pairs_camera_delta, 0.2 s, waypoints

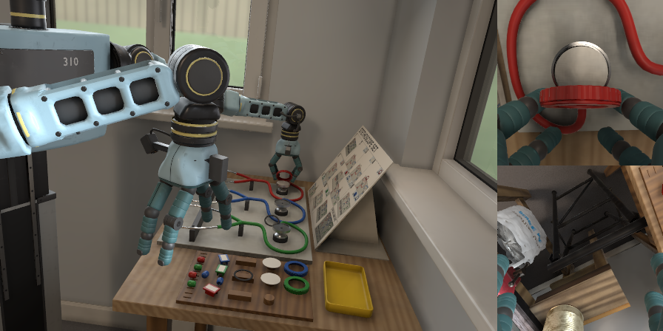R -84 94 580, -10 95 31, 54 -21 81, 112, tips 19 -66 131, 19 66 131, -19 66 131, -19 -66 131. L 124 36 1437, -10 95 31, -99 -13 9, 42, tips 19 29 131, 19 -30 131, -19 -24 130, -19 24 130. Base. Camera 522, 9 -95 -31

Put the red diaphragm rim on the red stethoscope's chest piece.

R: position x=+0 y=+0 z=+0 rotation rx=+0.0 ry=+0.0 rz=-0.1 | L: position x=-1 y=+3 z=-3 rotation rx=-0.1 ry=+0.0 rz=+0.0 grip=-9 thumb thumb_x=+0 thumb_y=-4 thumb_z=-1 index index_x=+0 index_y=+6 index_z=-1 middle middle_x=+0 middle_y=+0 middle_z=+0 ring ring_x=+0 ring_y=+0 ring_z=+0 | base forward=+0 left=+0 turn_left=+0.0
